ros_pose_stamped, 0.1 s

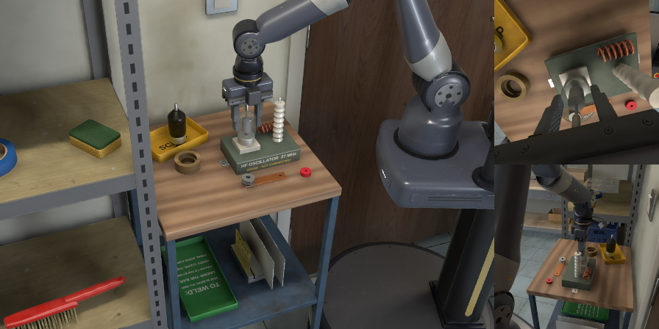R 519 38 108, 0 1 -100, -92 -38 0, 45. Base. Camera 536 1278 954, -1 -79 -62, -100 0 2
pose: {position: {x: 0.5192, y: 0.0377, z: 0.1080}, orientation: {x: -0.831, y: 0.556, z: 0.003, w: 0.003}}
gripper: {position: 0.0447}
base: {forward: 0.0000, left: 0.0000, turn_left: 0.000}

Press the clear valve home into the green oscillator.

pose: {position: {x: 0.5187, y: 0.0373, z: 0.0964}, orientation: {x: -0.831, y: 0.556, z: 0.002, w: 0.003}}
gripper: {position: 0.0348}
